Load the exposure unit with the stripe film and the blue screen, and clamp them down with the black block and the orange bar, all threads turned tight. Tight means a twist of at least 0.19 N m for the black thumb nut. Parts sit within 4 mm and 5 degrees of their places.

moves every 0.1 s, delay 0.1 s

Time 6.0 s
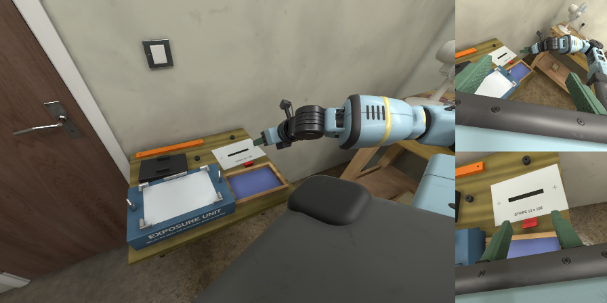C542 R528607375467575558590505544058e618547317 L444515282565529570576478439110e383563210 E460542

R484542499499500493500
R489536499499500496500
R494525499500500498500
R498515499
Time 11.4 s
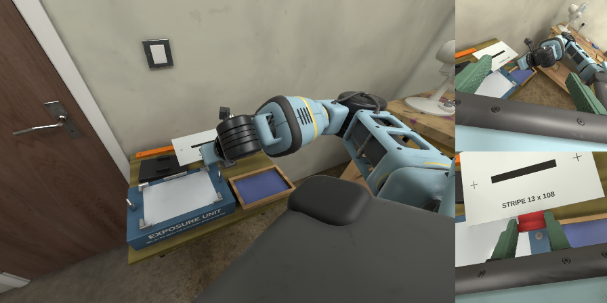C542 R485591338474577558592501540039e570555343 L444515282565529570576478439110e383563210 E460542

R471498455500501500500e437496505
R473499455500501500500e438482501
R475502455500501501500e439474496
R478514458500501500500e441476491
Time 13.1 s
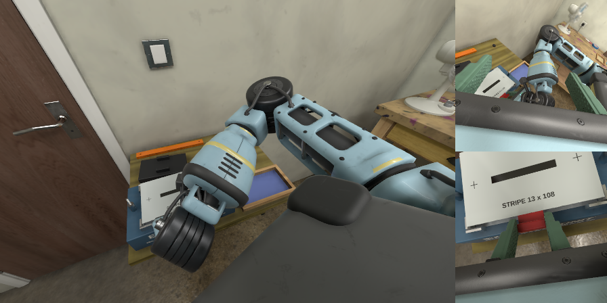C542 R469611309475576559592501538039e523547339 L444515282565529570576478439110e383563210 E460542

R500510500
R500505499
hold
R500500500
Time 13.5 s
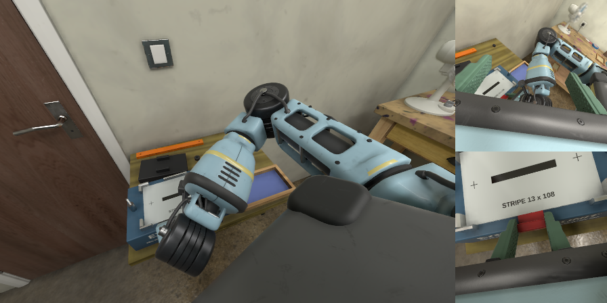C542 R469614308475576559592501538039e523549338 L444515282565529570576478439110e383563210 E460542

hold
R500500500500500500513
hold
hold
hold
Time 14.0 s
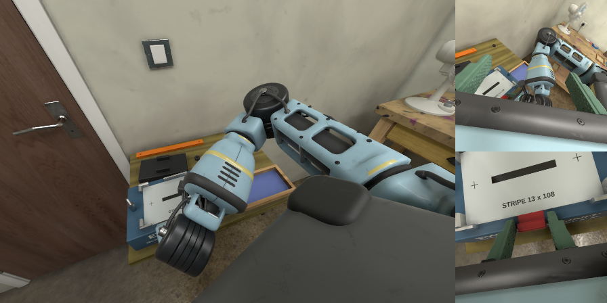C542 R469614308475576559592501538052e523549338 L444515282565529570576478439110e383563210 E460542

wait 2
R500496500
R500489500
R500479501
R501472503499500500480
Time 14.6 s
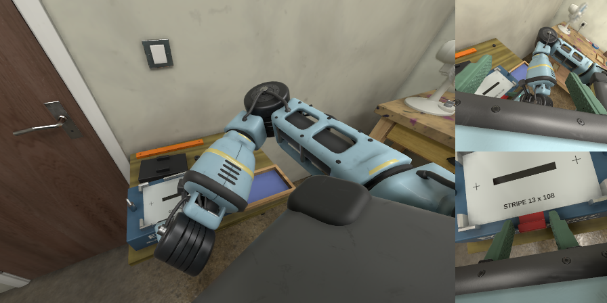C542 R469611308475576559592501538052e524546339 L444515282565529570576478439110e383563210 E460542

R506469513
R512472525499501499500
R518480536
R523487542498500499500
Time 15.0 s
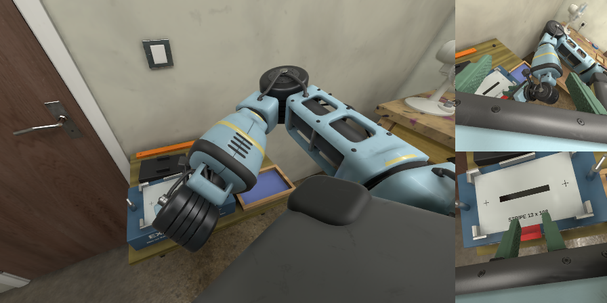C542 R473598316476577558593501538032e538538343 L444515282565529570576478439110e383563210 E460542

R526491544e564493507
R528493544498500499500e562494501
R531495541
R534496539498501500500
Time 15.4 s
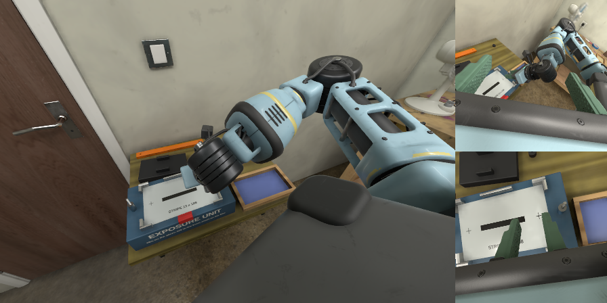C542 R486594337476579556593501538032e565537344 L444515282565529570576478439110e383563210 E460542

R538500534498501499500
R542502530498501499500
R545506524498500499500
R548508519
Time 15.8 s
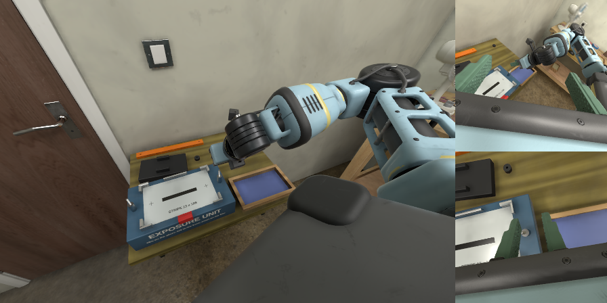C542 R501595350478581554593501537032e592541337 L444515282565529570576478439110e383563209 E460542

R549511513499500500500
R549513508498501499500
R549515503498501499500
R550516500498500499500
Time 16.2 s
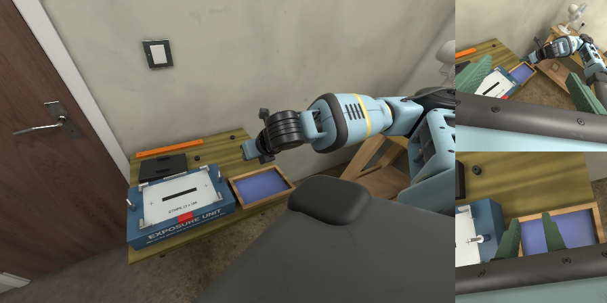C542 R525601355479583552593501536032e614548321 L444515282565529570576478439110e383563209 E460542

R550517498e541516449
R549519497499501500500e536517447
R545522495498501500500
R541525495
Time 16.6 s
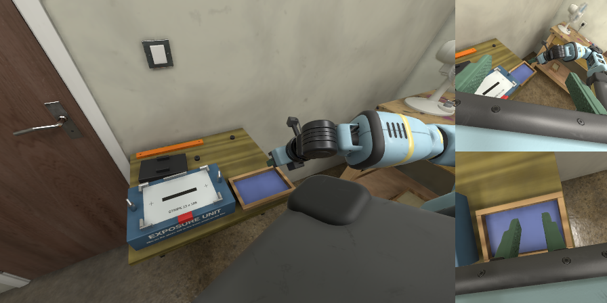C542 R547609354480584550593501536032e630555299 L444515282565529570576478439110e382563210 E460542

R531527496499500499500
R519528497e506502484
R508522498e502503495 Le500501502
R503514499e499501500
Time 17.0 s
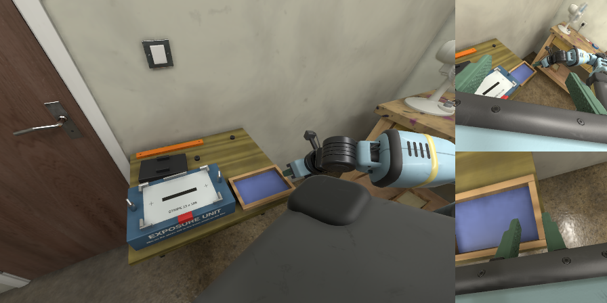C542 R556620352480585549593501536032e634555290 L444514282565529570576478439110e383563210 E460542

R500506500e500500501
R500503500
hold
hold
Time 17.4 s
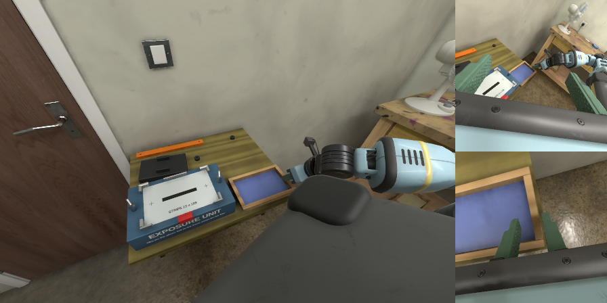C542 R556622353480585549593501536032e633556291 L444515282565529570576478439110e383564210 E460542

R501503503
R501508506
R500516508500500499500
R500520508e493492519
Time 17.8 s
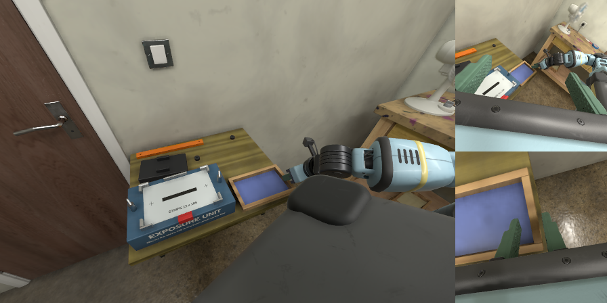C542 R556626355481585549593500536032e632555294 L444515282565529570576478439110e383564210 E460542

R499518506e493491517
R499513503e495495512
R499507501e498498505
R500502500e500499502
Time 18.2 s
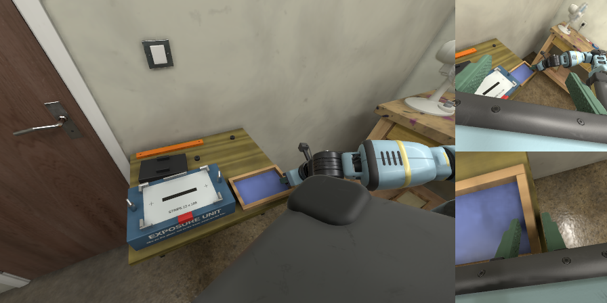C542 R556632357481585549593500536032e630553299 L444515282565529570576478439110e383564210 E460542

hold
R500500500500500500468
hold
hold
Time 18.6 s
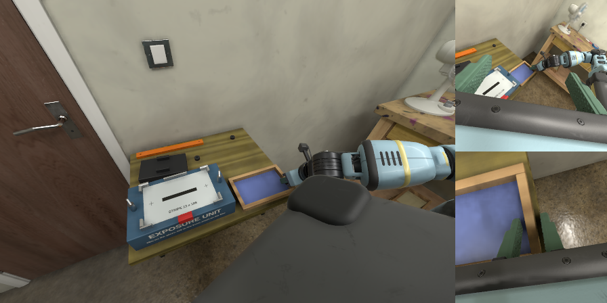C542 R556632357481585550593500536014e630553299 L444515282565529570576478439110e383563210 E460542

Re500498502
hold
hold
hold
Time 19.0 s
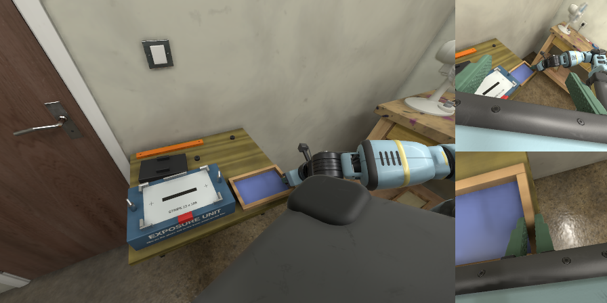C542 R556632357481585550593500536012e630552300 L444515282565529570576478439110e383564210 E460542

R500495500
R500488500
R500478500
R500468500
